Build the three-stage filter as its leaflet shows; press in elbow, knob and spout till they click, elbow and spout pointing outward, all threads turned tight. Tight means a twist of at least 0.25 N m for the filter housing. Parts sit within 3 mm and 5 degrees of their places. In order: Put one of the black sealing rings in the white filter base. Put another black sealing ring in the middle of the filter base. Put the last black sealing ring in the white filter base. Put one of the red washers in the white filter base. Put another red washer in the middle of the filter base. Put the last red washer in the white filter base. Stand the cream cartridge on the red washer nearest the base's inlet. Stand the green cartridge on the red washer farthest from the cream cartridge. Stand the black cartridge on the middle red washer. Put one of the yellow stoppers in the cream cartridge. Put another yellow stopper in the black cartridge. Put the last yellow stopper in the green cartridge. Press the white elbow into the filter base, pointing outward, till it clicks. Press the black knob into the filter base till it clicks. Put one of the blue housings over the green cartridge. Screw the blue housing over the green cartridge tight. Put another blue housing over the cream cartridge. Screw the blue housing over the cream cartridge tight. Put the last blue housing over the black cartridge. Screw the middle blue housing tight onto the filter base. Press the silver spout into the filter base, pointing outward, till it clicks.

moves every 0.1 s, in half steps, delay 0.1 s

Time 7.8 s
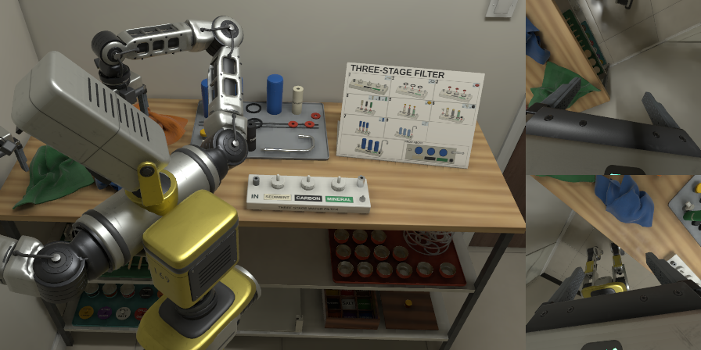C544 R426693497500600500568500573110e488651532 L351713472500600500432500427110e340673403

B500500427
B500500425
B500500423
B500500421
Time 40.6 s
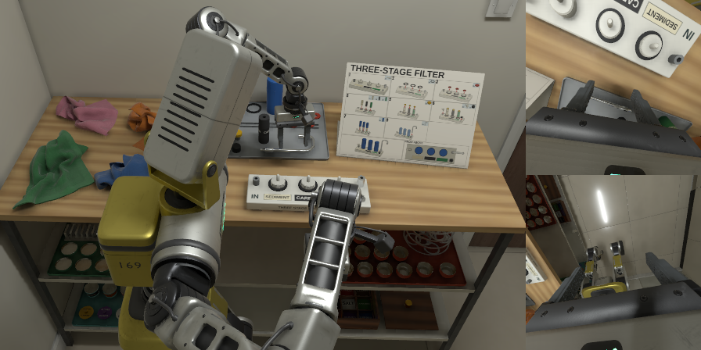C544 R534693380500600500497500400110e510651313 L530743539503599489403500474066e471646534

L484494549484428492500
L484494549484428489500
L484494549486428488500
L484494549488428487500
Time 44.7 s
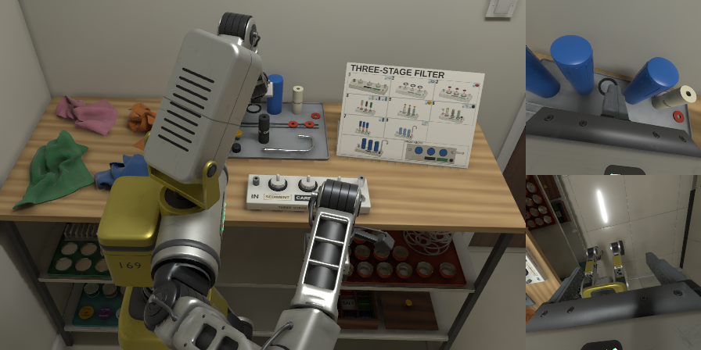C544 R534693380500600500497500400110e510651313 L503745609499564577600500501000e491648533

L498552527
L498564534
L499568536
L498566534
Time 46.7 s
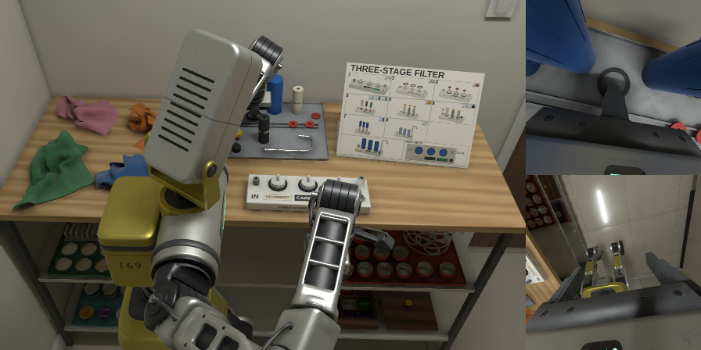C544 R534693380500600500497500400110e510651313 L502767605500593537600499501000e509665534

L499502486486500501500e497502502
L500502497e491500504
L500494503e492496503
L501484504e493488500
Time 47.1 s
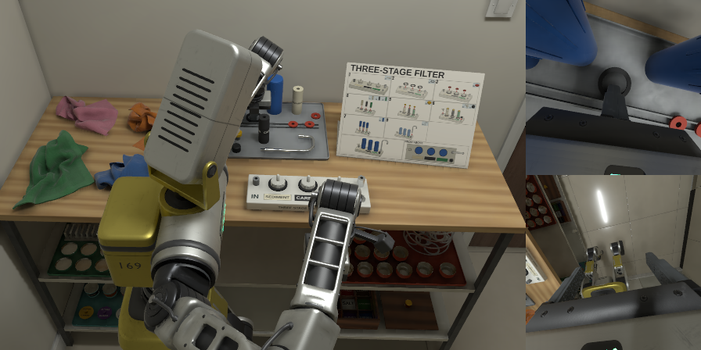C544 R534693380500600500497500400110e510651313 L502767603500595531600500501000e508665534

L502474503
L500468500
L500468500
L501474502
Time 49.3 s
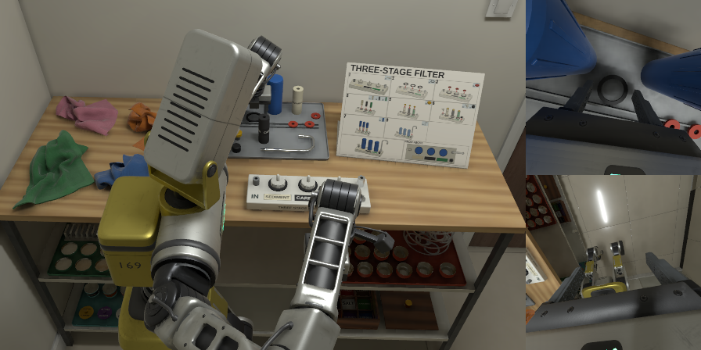C544 R534693380500600500497500400110e510651313 L502766607499595531600500501070e506667536

L502508503
hold
hold
L498502501500500500476
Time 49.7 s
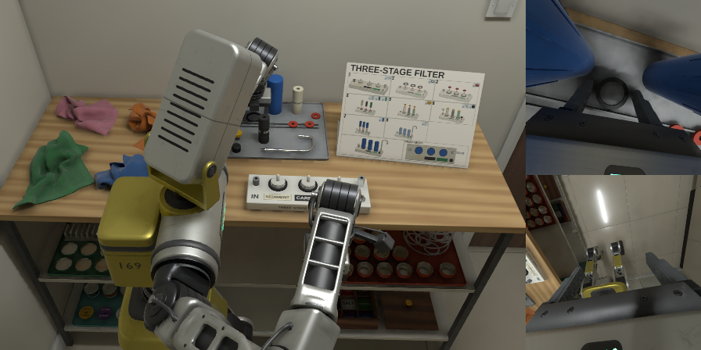C544 R534693380500600500497500400110e510651313 L502768607500595531600500501070e505668537

hold
hold
hold
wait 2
L500482500
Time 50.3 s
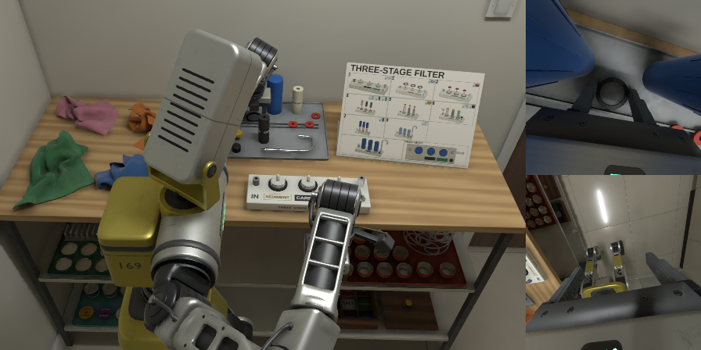C544 R534693380500600500497500400110e510651313 L502768608500595531600500501056e505668537

L503462498
L519444486500508500500
L537440470500520500500
L564446452500532500500
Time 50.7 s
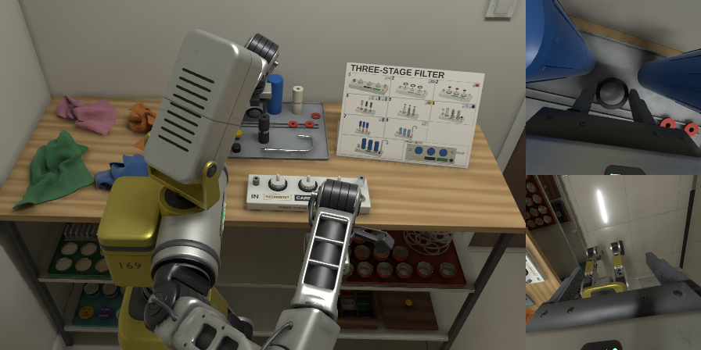C544 R534693380500600500497500400110e510651313 L504759605501595531600500497056e506659532

L585458437500544500500
L597470426500554500500
L599476419498562501500e505456464
L597480413498568501500e499460468
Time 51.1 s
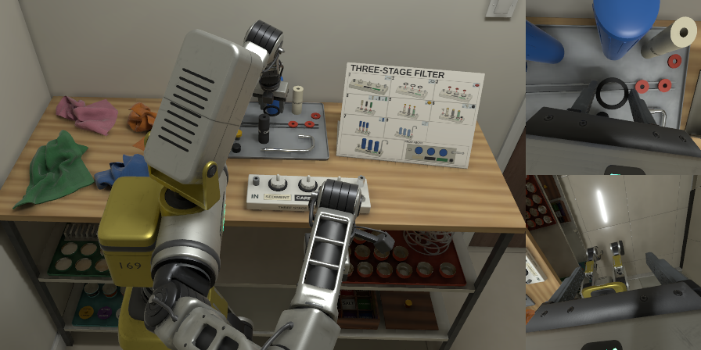C544 R534693380500600500497500400110e510651313 L522751591511595529593500463056e508647523

L592482406499572498500e486462475
L583484401499574498500e478466481
L576484394499574498500e472470489
L569484389499574498500e463474497
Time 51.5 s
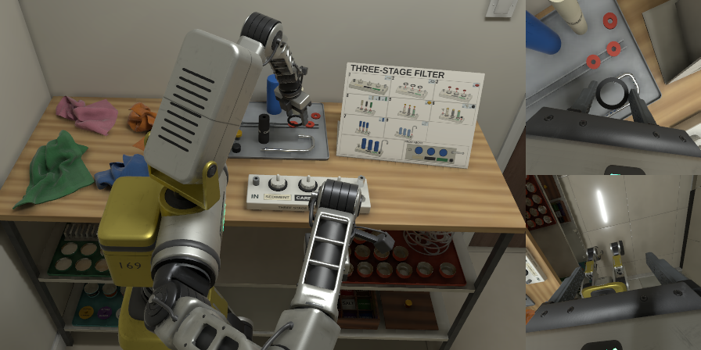C544 R534693380500600500497500400110e510651313 L542747571524595519560500420056e504639519

L561484385498576501500e461482504
L552484382498574501500e463488510
L546484378499572498500e467494512
L544486378499568498500e478502514
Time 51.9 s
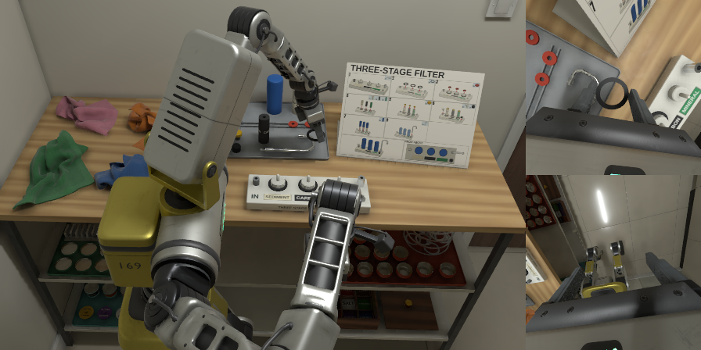C544 R534693380500600500497500400110e510651313 L554743545530595503509500400056e497636520

L541490377500562500500e489510516
L539496381500554500500e504516515
L534506392499544498500e517522512
L525526419497532500500e526530518
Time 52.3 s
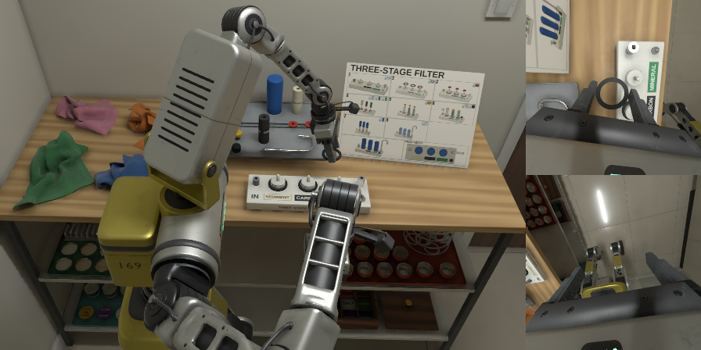C544 R534693380500600500497500400110e510651313 L563742519529595490465501406056e497639522

L516542451498520501500e532534516
L507548480
L501546494500502500500
L500528500
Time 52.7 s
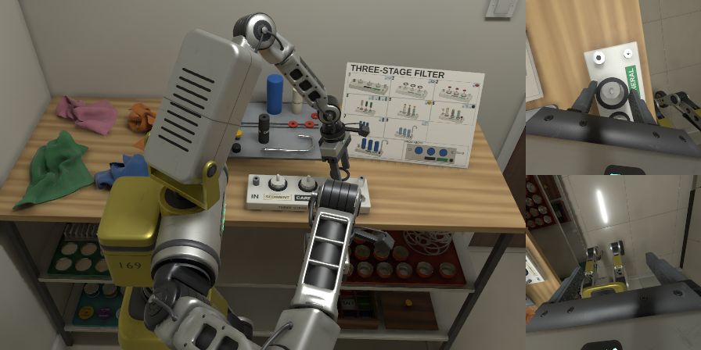C544 R534693380500600500497500400110e510651313 L566750510527595486454500411056e504645524

hold
hold
hold
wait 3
L500502500
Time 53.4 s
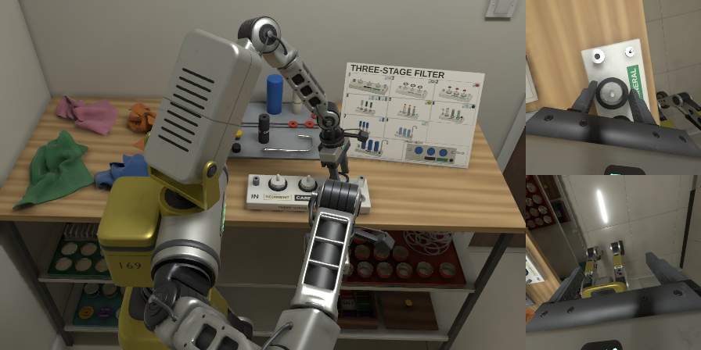C544 R534693380500600500497500400110e510651313 L566753510527595486453500411056e505645524

L500504500
L500508500
L500510500
L500512500
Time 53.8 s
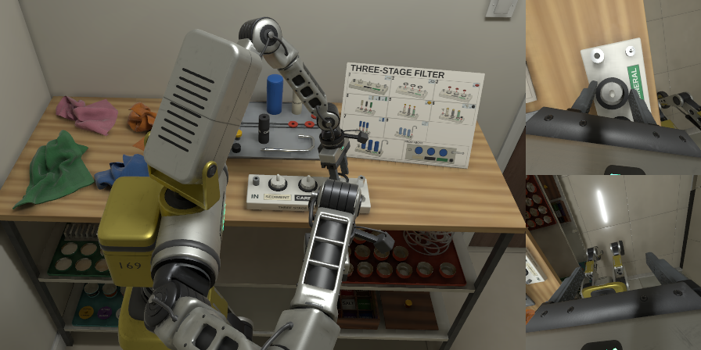C544 R534693380500600500497500400110e510651313 L566754510527595486453500411056e506646524

L500512500
L500512500
L502510499
L500510500
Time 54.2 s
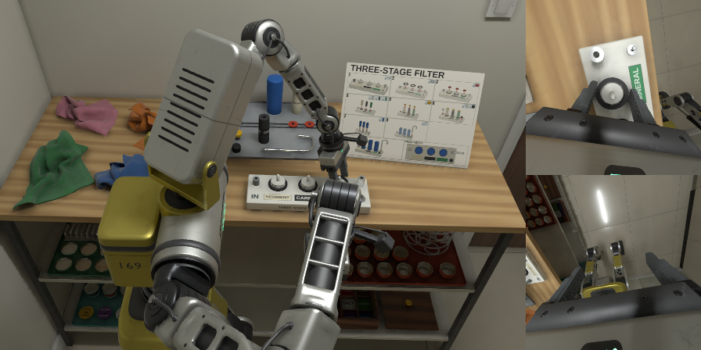C544 R534693380500600500497500400110e510651313 L566757510527595486453500411056e507648524

L500512500
L500512500
L500512500
L500510500
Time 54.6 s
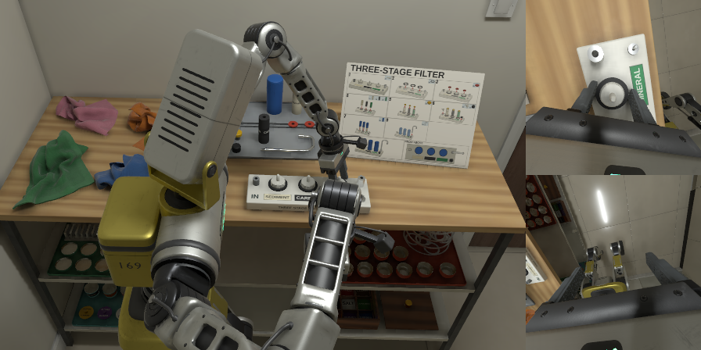C544 R534693380500600500497500400110e510651313 L566759510527595486453500412056e509649524

L500506500
hold
hold
L500500500500500500513
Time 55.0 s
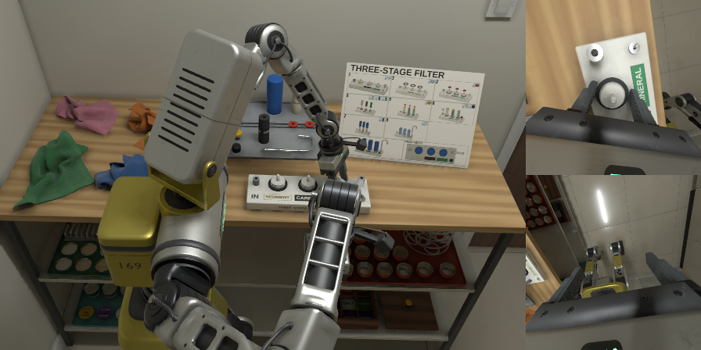C544 R534693380500600500497500400110e510651313 L566760510527595486453500412056e509649524

hold
hold
hold
L500494500
L500478500
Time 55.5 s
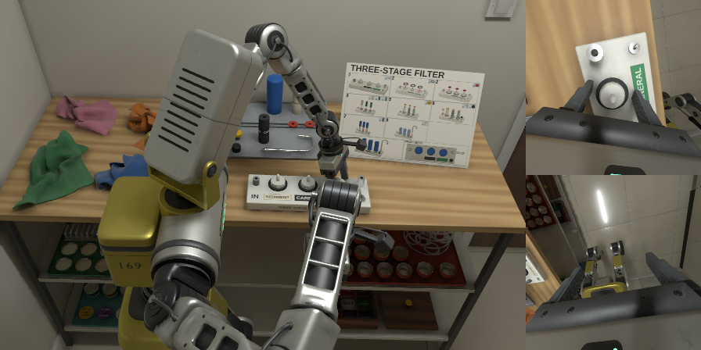C544 R534693380500600500497500400110e510651313 L566760510527595486453500412069e509649524

L500458500
L498436501
L500424500
L499434498
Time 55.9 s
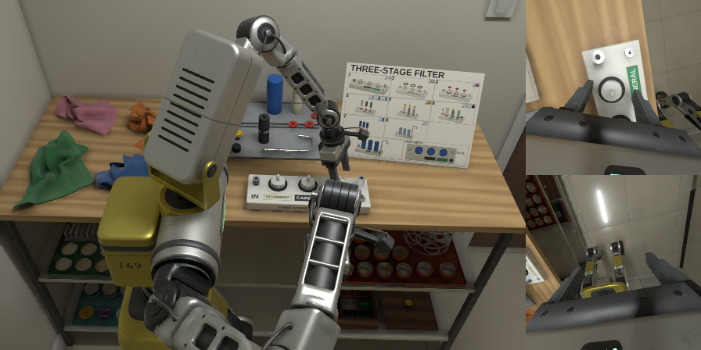C544 R534693380500600500497500400110e510651313 L566747510527595486453500412069e501643524

L499456498e467490509
L500480500e481502512
Le494502505
hold
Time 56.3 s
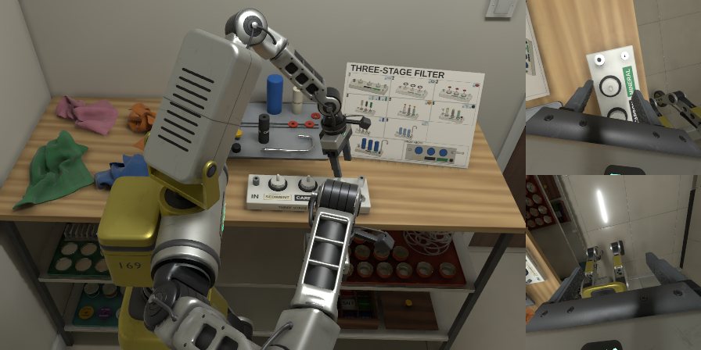C544 R534693380500600500497500400110e510651313 L566741510527595486453500411069e497642525

hold
L501500502
L502502509
L502506526501498502500
L504512549502496503500e503512510
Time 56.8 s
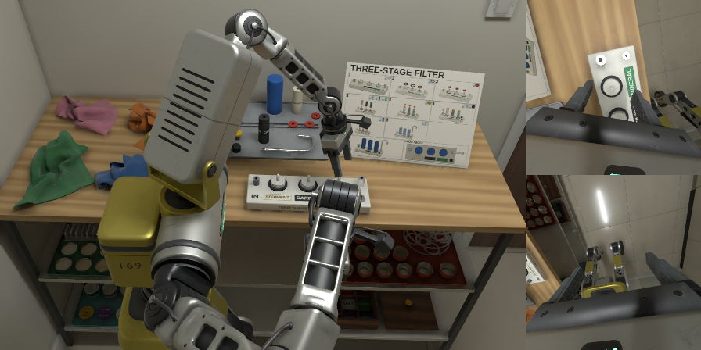C544 R534693380500600500497500400110e510651313 L566742512527595486454500411069e497643526

L504518572501494504500e505518514
L501524592502492506500e504526519
L493528608502490509500e504532522
L484532622502490509500e504536525
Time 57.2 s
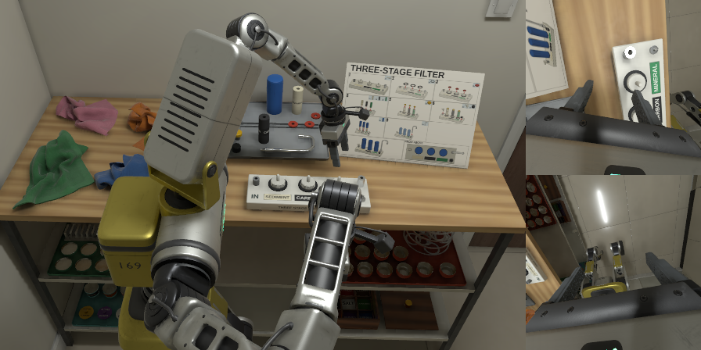C544 R534693380500600500497500400110e510651313 L566746531523597489459499409069e498648530

L471534631502492509500e500542527
L457534637503492508500e498542527
L447530637503492508500e496542525
L440526630503494508500e495542524
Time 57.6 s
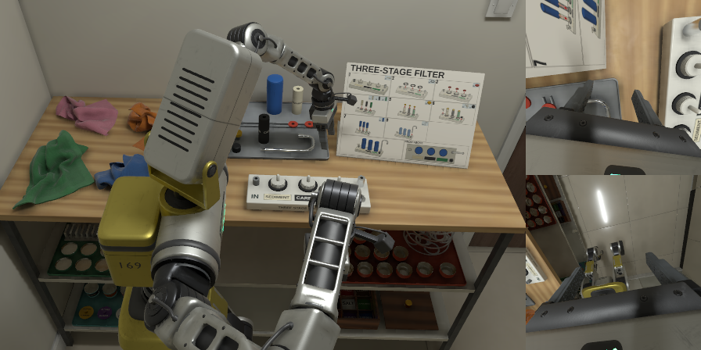C544 R534693380500600500497500400110e510651313 L558753560518598491465498406069e497657536

L432522620e494542522
L433518607504498505500e490538517
L436512592505500504500e492534516
L443506575505502504500e491526512
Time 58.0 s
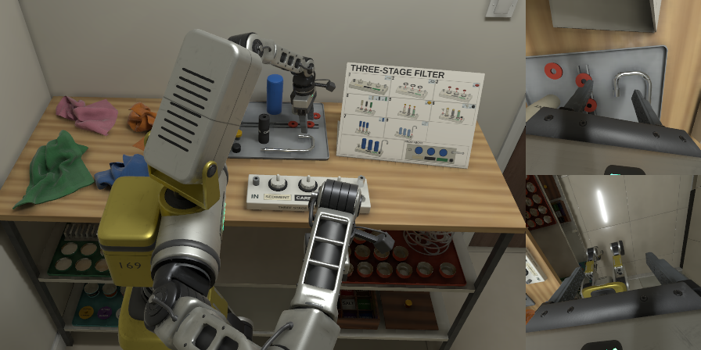C544 R534693380500600500497500400110e510651313 L543757584514599493466498406069e495666540

L453502557e490520507
L465502541504500502500e496514505
L482500523
L494500509
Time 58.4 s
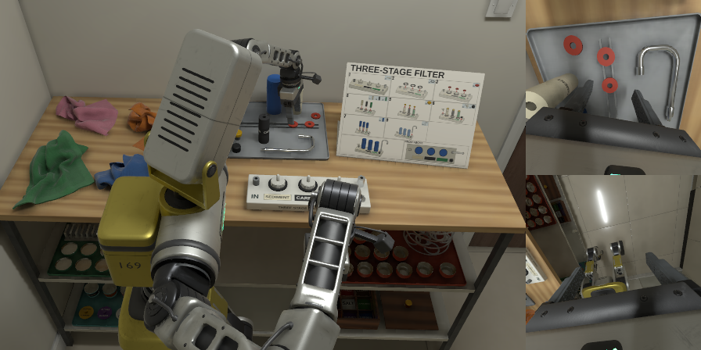C544 R534693380500600500497500400110e510651313 L536758593513599495466500406069e494669542

hold
hold
hold
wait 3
L503512500500500500472
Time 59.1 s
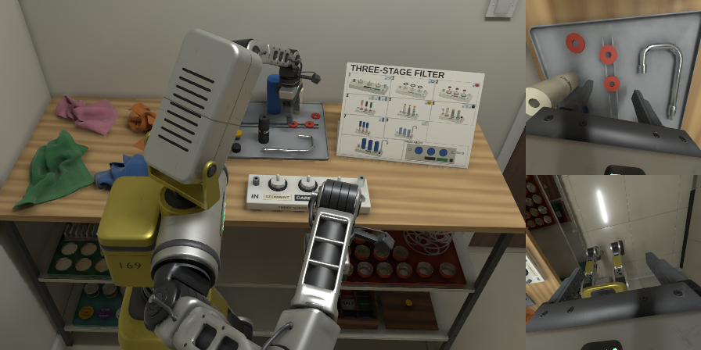C544 R534693380500600500497500400110e510651313 L536758593513599495466500406069e494670542

L506524501
L506534501
L506534501502502499500
L504530499
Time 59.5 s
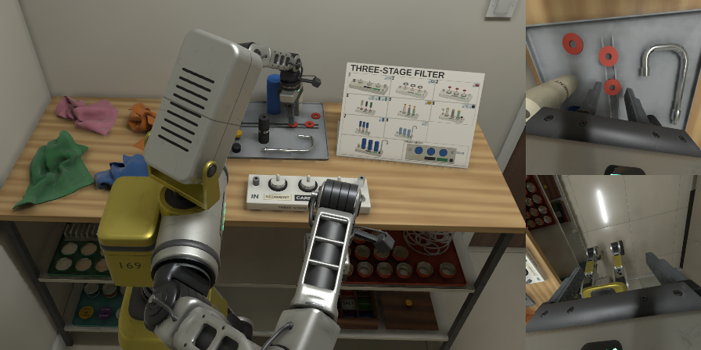C544 R534693380500600500497500400110e510651313 L537763593513599495465500406041e495674543

L502522499
hold
hold
L500500500
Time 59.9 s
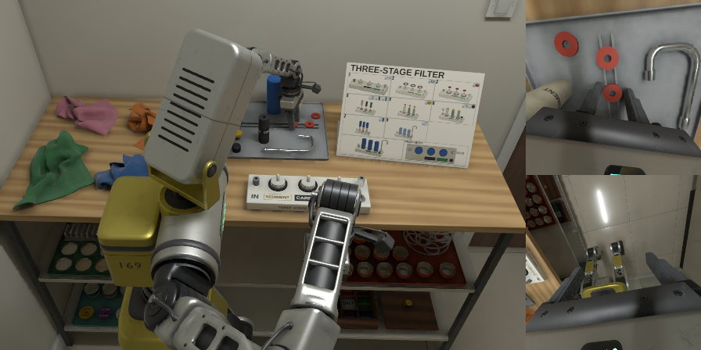C544 R534693380500600500497500400110e510651313 L537767593513599496465500406041e495676543

hold
L500500500500500500480
hold
hold
hold
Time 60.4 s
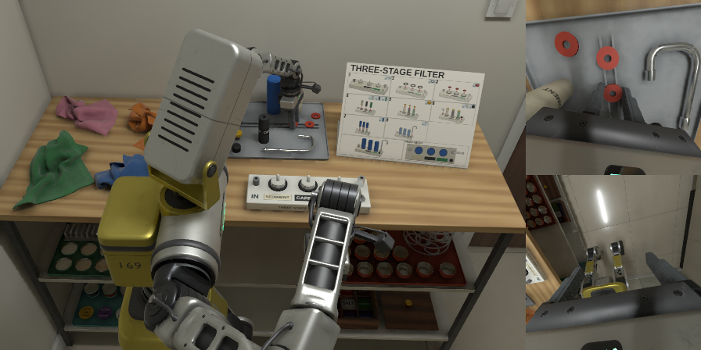C544 R534693380500600500497500400110e510651313 L537767593513599496465500406030e495676543

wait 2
L501488492500502500500
L500474480500506500500
L493466453500518500500e490436487
L482468426498534501500e486418478
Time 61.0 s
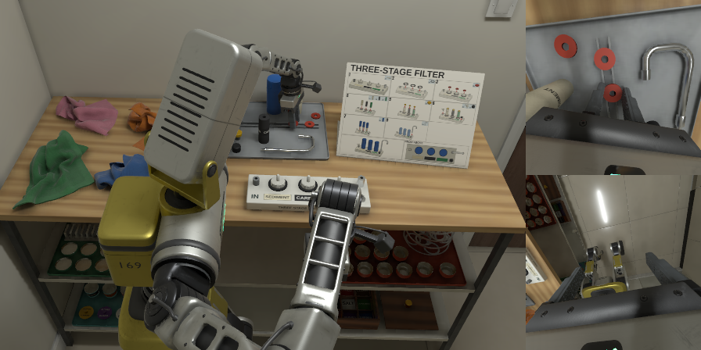C544 R534693380500600500497500400110e510651313 L537763590513599495461501408030e494669542

L476468404498550501500e478414474
L476472394500562500500e474422472
L476476394500568500500e474436472
L478480397498572501500e476448475
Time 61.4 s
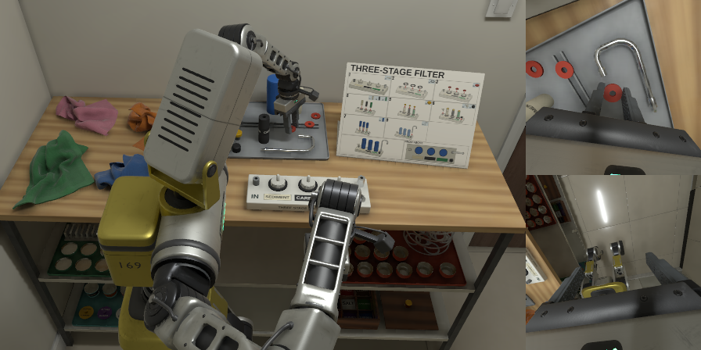C544 R534693380500600500497500400110e510651313 L532757569511599491429501429030e489652536

L478480400498572501500e479456476
L478480404498572501500e482460476
L478480404498572501500e484464475
L480480403498572501500e485464474
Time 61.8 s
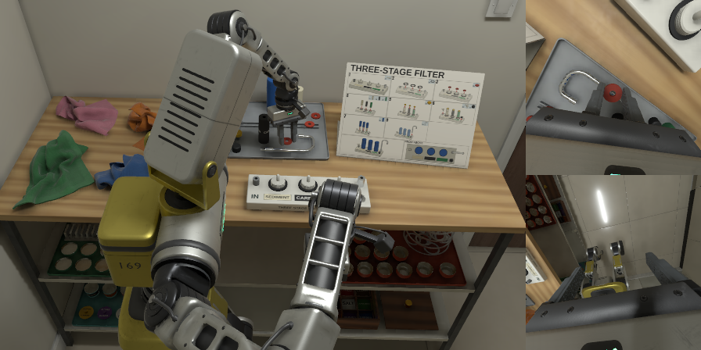C544 R534693380500600500497500400110e510651313 L527752548504599487403501475030e484642530

L476480398498570501500
L477480395498568501500e474474482
L476482398498560501500e466488495
L480486406499548498500e465500503
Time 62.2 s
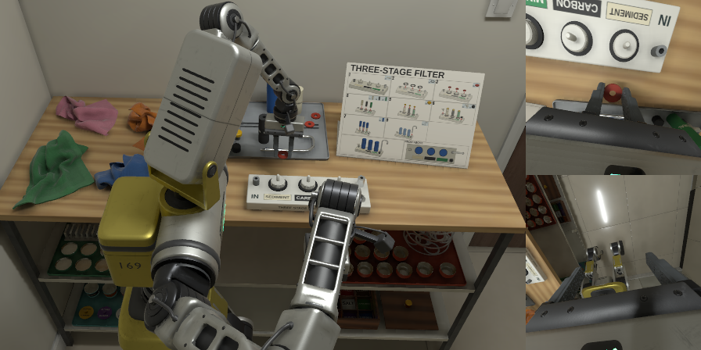C544 R534693380500600500497500400110e510651313 L522748526497599486404500526030e479637526

L483496428499532498500e476508511
L489502451498518501500e490512513
L495504476498508501500e497510510
L500502493
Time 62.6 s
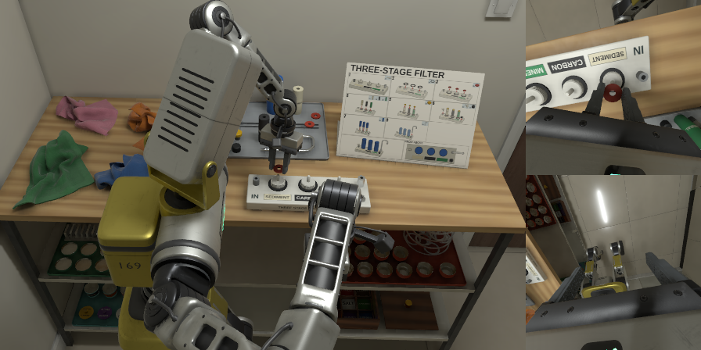C544 R534693380500600500497500400110e510651313 L519747512494599487411501546030e476638528

hold
hold
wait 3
L500504500
L500508500
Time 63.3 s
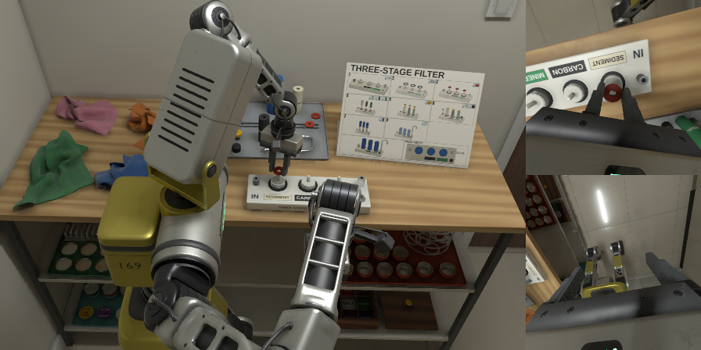C544 R534693380500600500497500400110e510651313 L519747512494599487412501547030e476638528

L500510500502500499500
L498510501
L498512501
L500512500
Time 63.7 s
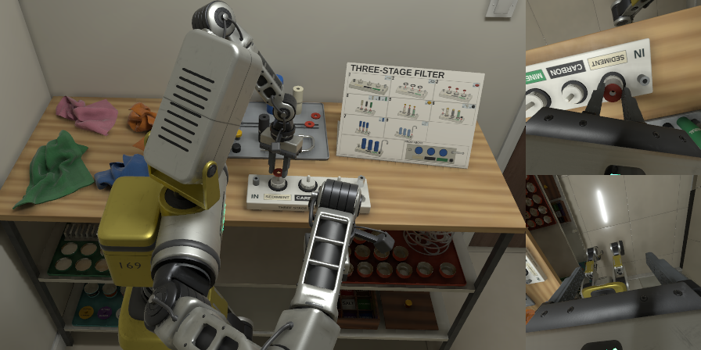C544 R534693380500600500497500400110e510651313 L519750512495599488412501547030e478639528

L500512500
L500512500
L500510500
L500510500
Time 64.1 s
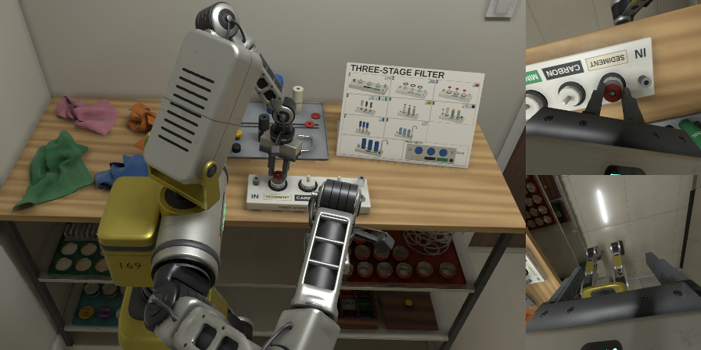C544 R534693380500600500497500400110e510651313 L519752512495599488412501547030e480640529

L500512500
L500512500
L500512500
L500510500
